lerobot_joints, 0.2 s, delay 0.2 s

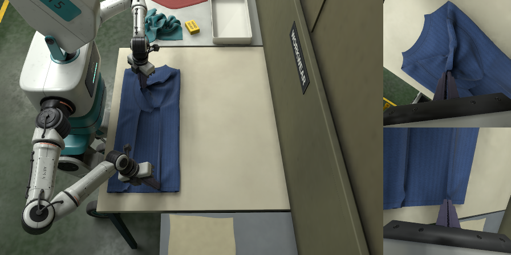R joints 94 90 -118 141 -133 61 -27, 368 -330 40, 44 0 -90, 90 0 44, 2. L joints 81 51 -91 137 83 -89 -46, 282 173 60, -6 0 -100, 74 -67 -4, 4. Torso joints 340. Base. Camera 509 -831 1310, 0 52 -85, 100 0 0
{"right_j1.pos": 94.2, "right_j2.pos": 90.0, "right_j3.pos": -118.3, "right_j4.pos": 141.0, "right_j5.pos": -132.9, "right_j6.pos": 61.1, "right_j7.pos": -27.5, "right_grip.pos": 1, "left_j1.pos": 80.5, "left_j2.pos": 51.2, "left_j3.pos": -91.2, "left_j4.pos": 137.0, "left_j5.pos": 83.1, "left_j6.pos": -88.8, "left_j7.pos": -46.1, "left_grip.pos": 3, "t1.pos": 340.1, "forward.pos": 0.0, "left.pos": 0.0, "turn_left.pos": 0.0}

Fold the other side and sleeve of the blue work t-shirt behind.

{"right_j1.pos": 93.8, "right_j2.pos": 89.6, "right_j3.pos": -118.2, "right_j4.pos": 140.6, "right_j5.pos": -130.7, "right_j6.pos": 61.9, "right_j7.pos": -28.4, "right_grip.pos": 2, "left_j1.pos": 78.6, "left_j2.pos": 51.0, "left_j3.pos": -92.4, "left_j4.pos": 137.4, "left_j5.pos": 82.1, "left_j6.pos": -88.0, "left_j7.pos": -45.4, "left_grip.pos": 5, "t1.pos": 340.1, "forward.pos": -0.2, "left.pos": 0.0, "turn_left.pos": 0.0}
